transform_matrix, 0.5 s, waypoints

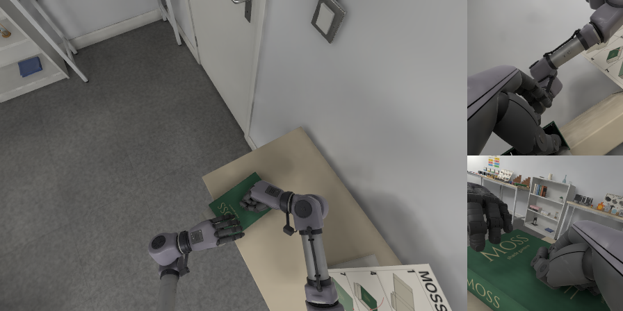R 335 -66 21, -6 51 -86, 73 61 32, 0, tips 35 66 101, 22 42 64, 5 40 64, -11 37 58, -27 37 54. L 245 -17 43, 11 -88 -47, -5 47 -88, 41, tips 14 -18 125, 23 -74 126, 5 -74 125, -13 -75 122, -34 -75 110. Base. Head -8 69. Camera 216 -8 792, 36 -5 -93, -14 -99 0
right matrix: -0.685 0.727 -0.057 0.335 0.605 0.610 0.511 -0.066 0.406 0.315 -0.858 0.021; gripper: 0.000; thumb: 0.035 0.066 0.101; index: 0.022 0.042 0.064; middle: 0.005 0.040 0.064; ring: -0.011 0.037 0.058; little: -0.027 0.037 0.054
left matrix: -0.993 -0.053 0.105 0.245 -0.118 0.468 -0.876 -0.017 -0.003 -0.882 -0.471 0.043; gripper: 0.041; thumb: 0.014 -0.018 0.125; index: 0.023 -0.074 0.126; middle: 0.005 -0.074 0.125; ring: -0.013 -0.075 0.122; little: -0.034 -0.075 0.110
base: 0.000 0.000 0.000
head: -0.139 1.200

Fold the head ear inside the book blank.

right matrix: -0.679 0.730 -0.076 0.332 0.599 0.612 0.517 -0.065 0.424 0.306 -0.852 0.014; thumb: 0.033 0.064 0.102; index: 0.021 0.042 0.064; ring: -0.011 0.037 0.059; little: -0.027 0.036 0.054
left matrix: -0.993 -0.054 0.105 0.243 -0.118 0.467 -0.876 -0.018 -0.002 -0.883 -0.470 0.044; gripper: 0.039; thumb: 0.016 -0.021 0.124; ring: -0.013 -0.075 0.121
